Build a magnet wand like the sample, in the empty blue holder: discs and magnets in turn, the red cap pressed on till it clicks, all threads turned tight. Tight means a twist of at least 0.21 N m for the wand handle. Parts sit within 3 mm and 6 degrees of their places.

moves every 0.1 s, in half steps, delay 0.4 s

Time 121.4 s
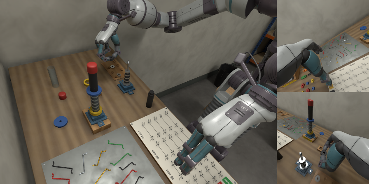C543 R482623432523594476430499428010t524536633i527577635m509555579e565613534 L550597305500600500583500556119t521513652i530370654m506370654e661585261

hold
Rt501504499i500497499
Rt501502499i500498499m500500501
Rm500500503
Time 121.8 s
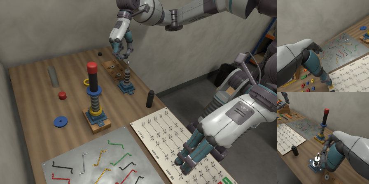C543 R496617428526594480440500420010t524536633i527577635m509555579e567611537 L550597305500600500583500556119t521513652i530370654m506370654e661585260

hold
Rm500500503
hold
hold
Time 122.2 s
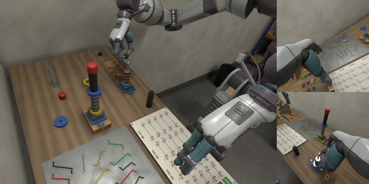C543 R496617428528594480440501420010t524536633i526578635m509555579e566610537 L550597305500600500583500556119t521513652i530370654m506370654e661585260

R514504489
R525508480
R520512483
R506512493
R500518500
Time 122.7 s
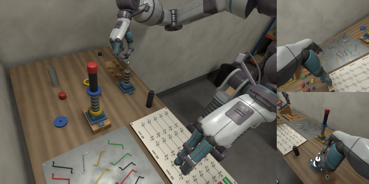C543 R496617428528594480440501420010t525536633i526578635m509555583e566611537 L550597305500600500583500556119t521513652i530370654m506370654e661585260

R499526502
R500546500
R500562500
R500558500
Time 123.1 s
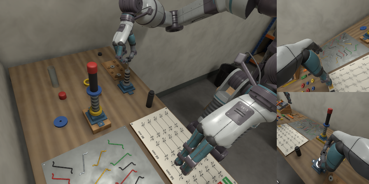C543 R500619425528594480440501420010t525536633i526578635m509555583e568612536 L550597305500600500583500556119t521513652i530370654m506370654e661585260

R500538500e521518494
R500518500t500502500
hold
Rm500499501
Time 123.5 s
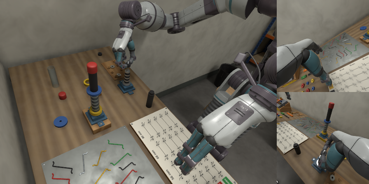C543 R500628425528594480440501420010t525536633i526578635m509555583e572615536 L550597305500600500583500556119t521513652i530370654m506370654e661585260

hold
Rt500502499
Rt500501500i500499500m500501500
Rt500499500i500501500m500501499
